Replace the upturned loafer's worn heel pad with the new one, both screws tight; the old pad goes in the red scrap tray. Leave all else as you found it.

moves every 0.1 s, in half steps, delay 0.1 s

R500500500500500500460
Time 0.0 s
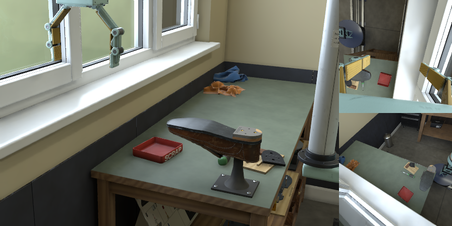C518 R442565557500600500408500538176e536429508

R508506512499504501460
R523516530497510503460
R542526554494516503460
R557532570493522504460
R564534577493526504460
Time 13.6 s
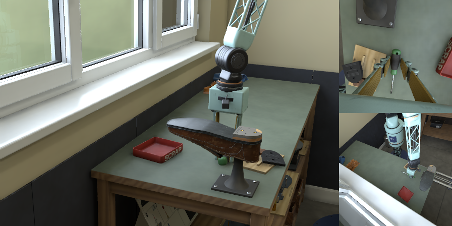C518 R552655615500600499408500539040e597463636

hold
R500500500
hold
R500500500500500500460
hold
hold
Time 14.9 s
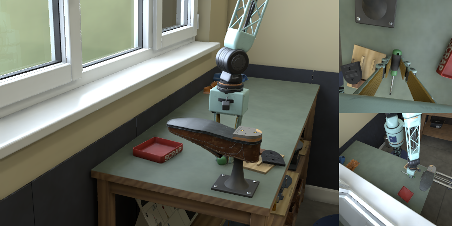C518 R552656615499600497408500539032e597463637

R501468507480500502500
R500472506480500502500
R501474507482498501500
R501476507482498501500
R501476507482500501500
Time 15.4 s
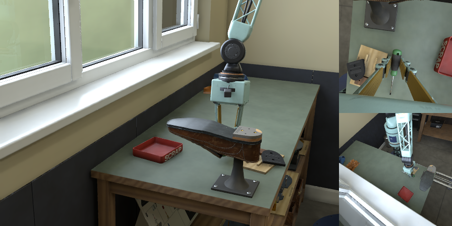C518 R553649616497598483408504538032e598457646

R501476507481500504500
R503476509481498504500
R504476510481500506500
R504476510480500505500
R502476511481500506500
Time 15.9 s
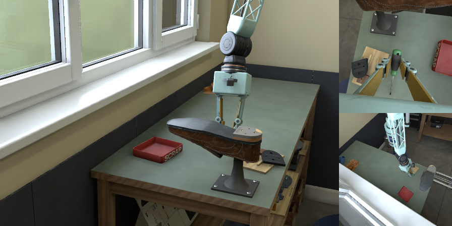C518 R554643618493594468407505537032e598452656

R504474513480498505500
R508472517476500509500
R509466522473500512500
R512462527467500514500
R516460534463500516500
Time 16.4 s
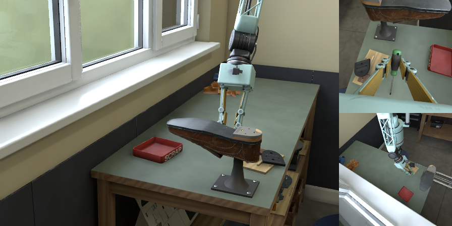C518 R555635623484585450407504536032e597449668

R516462540458500517500
R516464543456500517500
R520468545456500517500
R521472546454500518500
R524478549454500518500
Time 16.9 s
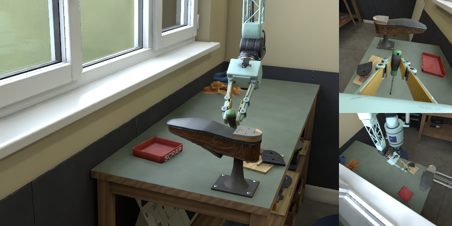C518 R560626633471560426407501537032e590455693

R522482550454500518500
R524486552454502518500
R525492553454502518500
R525498553454500518500
R527504552456498517500
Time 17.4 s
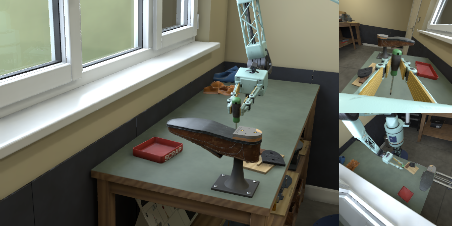C518 R566622647461525411408499540032e579481724

R527512552457498516500
R526516555457498516500
R532522563
R537524575503498497500
R538530576533500486500
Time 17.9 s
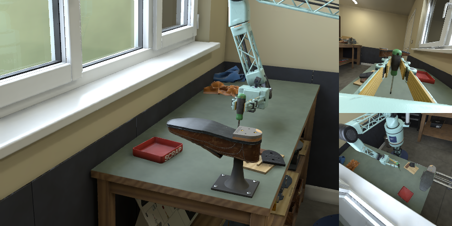C518 R572625663461492408408500539032e574517749

R533532565545498480500
R525530553545496480500
R521528543543494479500
R519530537545496477500
R516532532546496479500
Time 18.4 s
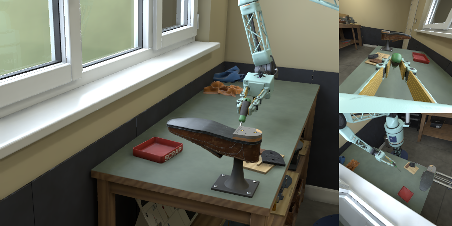C518 R579632678461528412409499541031e587496765

R515530525543496482500
R512526519537498481500
R508518512527500485500
hold
hold
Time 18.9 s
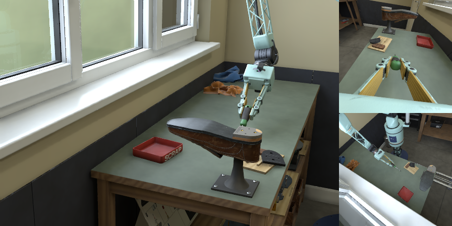C518 R581639684467556424408500540031e592475757

hold
hold
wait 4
R501502499
hold
hold
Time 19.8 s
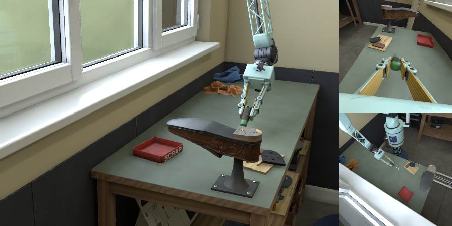C518 R582639684467557425408500540031e593474755

R499502499501498499500
hold
hold
hold
hold
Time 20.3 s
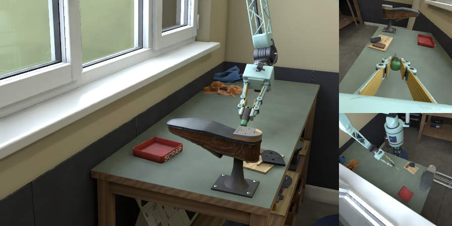C518 R582639683468557424408500539031e592474755

hold
R500474500
R499446496504498499500
R496426487510494499500
R488420476513492499500
R484418468516488499500
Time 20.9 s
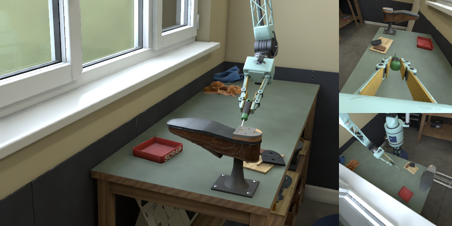C518 R581629683469560426407499538031e598461749

R484416463517488501500
R483418458517488501500
R479414451517488501500
R476416443517486501500
R474420434518486499500
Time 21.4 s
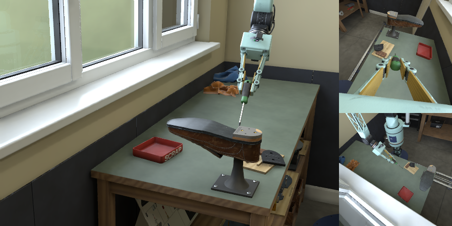C518 R577608672477571434404495528031e615431723

R471424428518486499500
R471430423517488501500
R473436418515488502500
R476444413515488502500
R476448410515488502500
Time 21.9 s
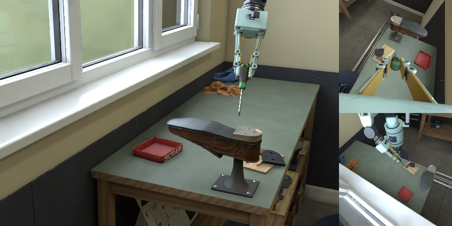C518 R570588653486583445401492514031e633412697

R478454406515488502500
R479460404517488501500
R484464400517488501500
R485468399517488501500
R489470398515488502500
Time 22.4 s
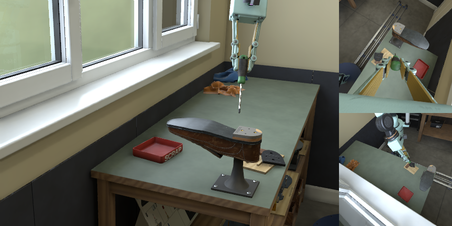C518 R564577628492591460400491501031e643407677

R491474396517486501500
R495476395517486501500
R498478395517488501500
R502480394515488502500
R504482395515488502500
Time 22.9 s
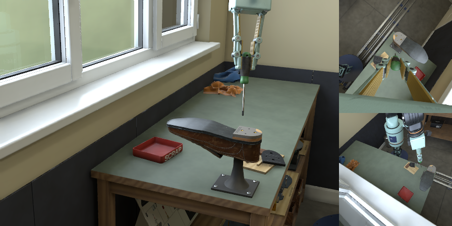C518 R562570601497597476401493487031e646410658

R505484394517486501500
R509484396517486501500
R512484396517488501500
R513488406514488500500
R511508427511490500500
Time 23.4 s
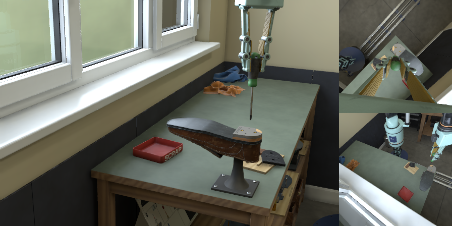C518 R564565574498600494403497474031e646417637

R507526455506494500500
R503530480500498500500
R503522497
R500512503
hold
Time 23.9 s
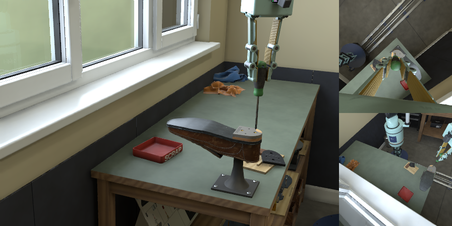C518 R566570562499600500405499470031e644423627

hold
hold
R500500500501500499500
hold
R500500500
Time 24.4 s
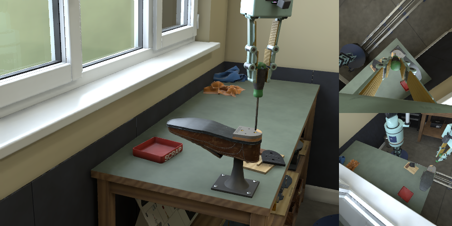C518 R566570563499600500405499470031e644423627

hold
hold
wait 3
R500504503
R500508503
hold
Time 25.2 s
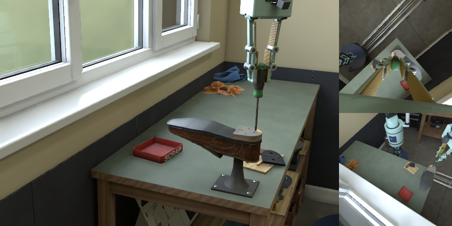C518 R566571563499600500405499470031e643423627

R500502500501500499500
hold
R500500500
hold
R500500500
R499504499
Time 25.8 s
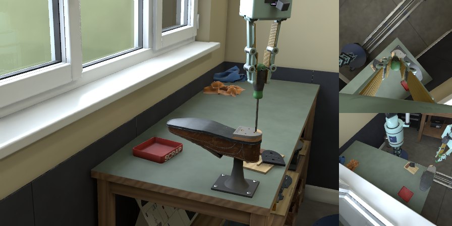C518 R566571563500600501405500470031e643424626

R499510499
R500512500
R500508500
hold
R500506500
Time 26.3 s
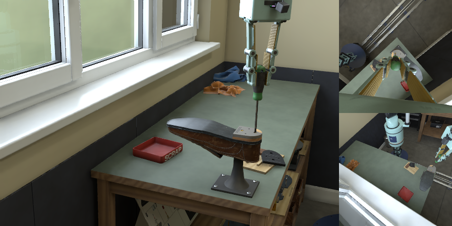C518 R566573563500600501405500470031e642424626

hold
R500506500499494501500
R500506500500466500500
R499506499500436500500
R499506499500420500500
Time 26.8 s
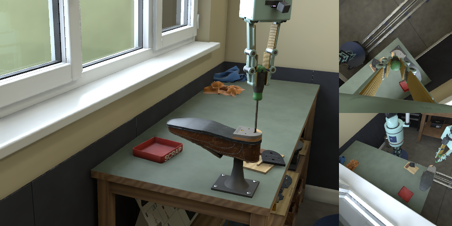C518 R566573563500600501408500460031e642424626

R499506499500416500500
R499506499500416500500
R501506499500418500500
R501506499499418501500
R501504499500418500500
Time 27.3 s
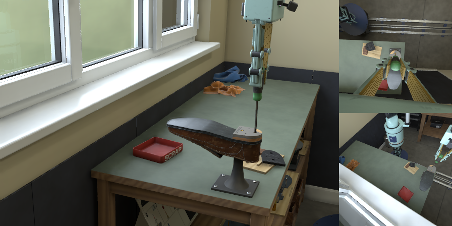C518 R565573562500600500460500408031e642425626

R500504497500418500500
R500504497500418500500
R501504499500418500500
R501504499501418501500
R501504499500416500500
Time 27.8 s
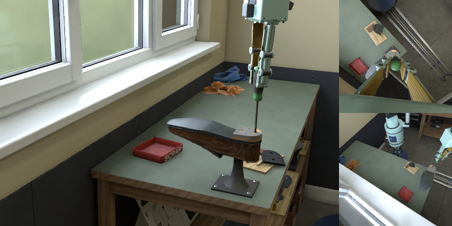C518 R566573562500600499534499406030e642424626

R503504500500418500500
R503504500500418500500
R503504500501418501500
R503504500501418501500
R501504501500418500500
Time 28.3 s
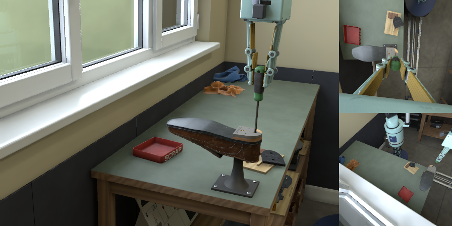C518 R566573562500600499589500455030e643424626

R501504501500418500500
R501504501500422500500
R500504500501450501500
R500504500
hold
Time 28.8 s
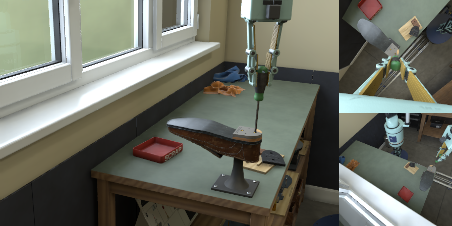C518 R567573562501600499598500520030e642424626

hold
R501504501500466500500
R499504501500432500500
R500504503500418500500
R500504503500418500500
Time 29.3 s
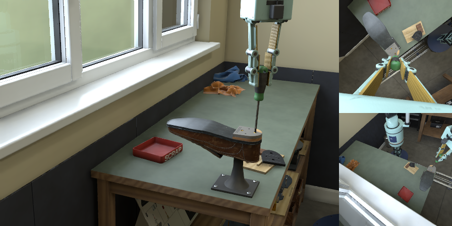C518 R567573562501600499590499543030e642424626

R501504501501418501500
R501504501501418501500
R500504503501418501500
R498504504500418500500
R497504503500418500500
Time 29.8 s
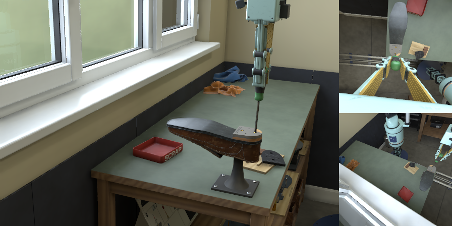C518 R567573562501600500536499593030e642424626

R499504501501418501500
R499504501501418501500
R499504501501424501500
R499496501500452500500
R501490501500488500500
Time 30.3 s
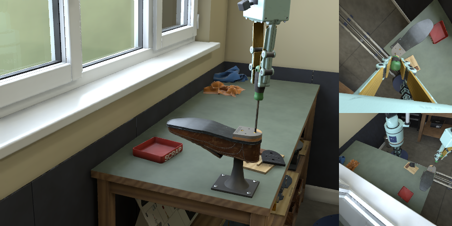C518 R567573563501600501464500593030e642425626

R501490501501530501500
R501496499501564501500
R500500497500580500500
R500500497500580500500
R500498497500580500500
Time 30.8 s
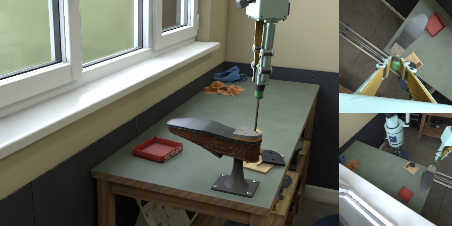C518 R567571563501600501494499600030e643424626

R500500497500580500500
R499500499500580500500
R499500499499580501500
R500500497500580500500
R501498499500582500500
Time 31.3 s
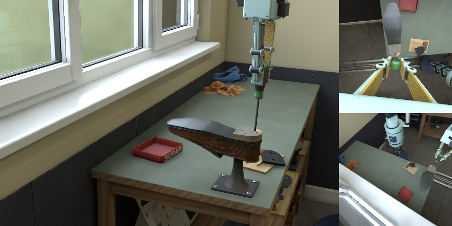C518 R567571562501600500564499577030e643424626

R499500499500582500500
R499500499500580500500
R497500500500580500500
R497500500500582500500
R497498500500582500500
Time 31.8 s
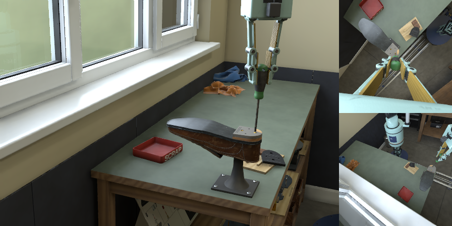C518 R566571562501600499600499505030e643424626

R499498499501580501500
R499500499501582501500
R499500499500582500500
R499500501500580500500
R497498503500582500500
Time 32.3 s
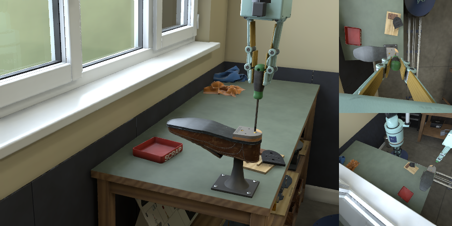C518 R566571561500600500580500441030e643424626

R499500501500582500500
R499500501500582500500
R499500501500580500500
R500498503500580500500
R500500503500582500500
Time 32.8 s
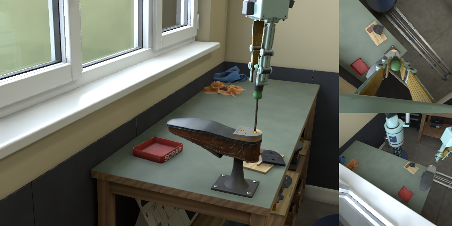C518 R565571562499600500518500402030e643424626

R500500503500582500500
R499500501500580500500
R500498503500580500500
R501500501500582500500
R501500501500582500500
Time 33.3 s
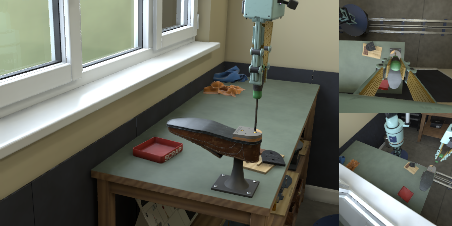C518 R565571563500600500445500416030e643424626

R501500501500582500500
R501498501500576500500
R501498501501546501500
R500500500501516501500
hold
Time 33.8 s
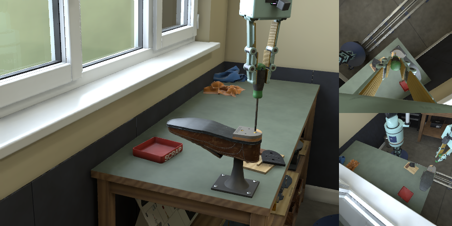C518 R566571563500600501405500467030e643424626

R500500500500500500500
hold
hold
R499498501
R499498501500502500500
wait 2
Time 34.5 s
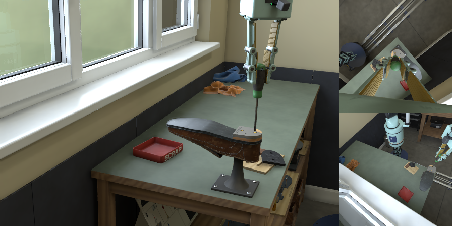C518 R566571563499600501405500469030e643424626

R501502499
R503504497
R503508497
R501512499
hold
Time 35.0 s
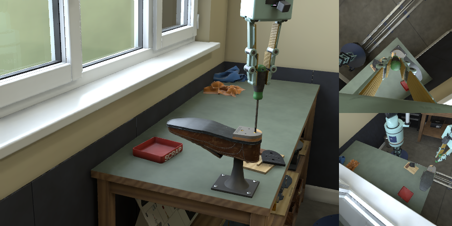C518 R566573563499600501405500469031e643424625

hold
R500504500499466499500
R499504501499432499500
R500504500499418499500
R499504499500418500500
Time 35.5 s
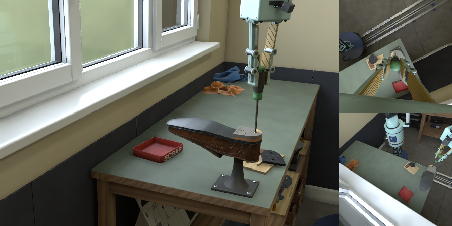C518 R566573563499600500419500441031e643424626

R500504497500418500500
R500504497500418500500
R501504499500418500500
R501504499500418500500
R501504499500416500500
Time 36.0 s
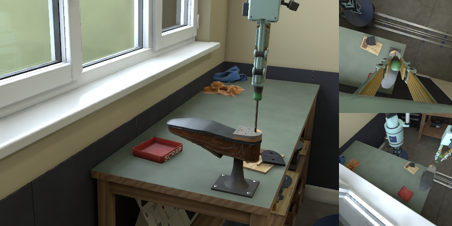C518 R566573562499600500481500402030e643424626

R500504497500416500500
R501504499500418500500
R501504499501418501500
R501504499500418500500
R501504499500418500500
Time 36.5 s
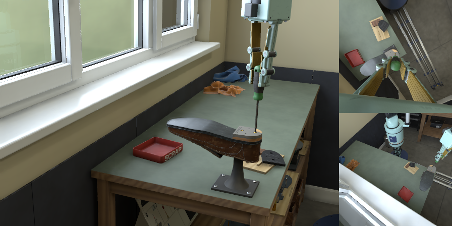C518 R566572562500600499560500420030e643424626

R501504499500416500500
R504504499501416501500
R503504500501418501500
R503504500500418500500
R501504501500418500500
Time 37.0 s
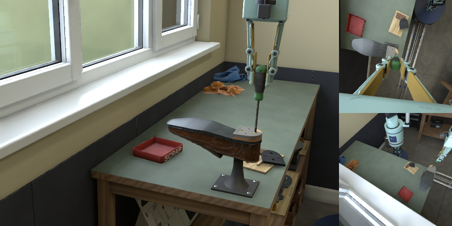C518 R567572561500600500597500476030e643424626

R501504501500418500500
R501504501500416500500
R501504501500416500500
R501504501500418500500
R501504501501418501500
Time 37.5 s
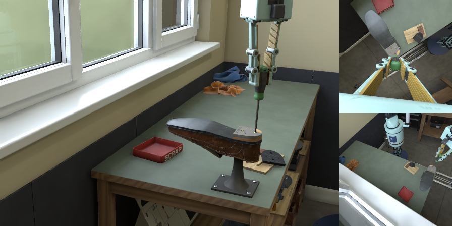C518 R567572562501600499587500549030e643424626

R501504501500418500500
R501504501500418500500
R501504501500416500500
R501504501500416500500
R500504503500418500500
